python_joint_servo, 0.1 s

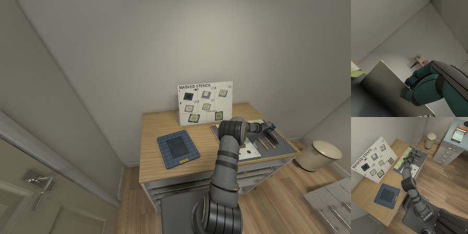R joints 25 57 -27 79 84 -40 -40, 415 -536 83, -3 -68 -73, -3 -73 68, 0, tips 13 36 103, 18 46 104, 3 47 104. Torso joints 580. Base. Camera 22 144 659, 73 -13 -68, -17 -99 0
arm.servo_j([0.432, 0.993, -0.480, 1.377, 1.465, -0.707, -0.698])
arm.gripper.move(0.000)
arm.move_thumb(0.013, 0.036, 0.103)
arm.move_index(0.018, 0.046, 0.104)
arm.move_middle(0.003, 0.047, 0.104)
torso.move(0.580)
base.move(0.000, 0.000, 0.000)

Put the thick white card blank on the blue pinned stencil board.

arm.servo_j([0.425, 0.950, -0.501, 1.377, 1.449, -0.718, -0.722])
arm.move_thumb(0.014, 0.040, 0.102)
arm.move_index(0.018, 0.042, 0.103)
arm.move_middle(0.003, 0.046, 0.103)
base.move(0.000, 0.000, 0.001)
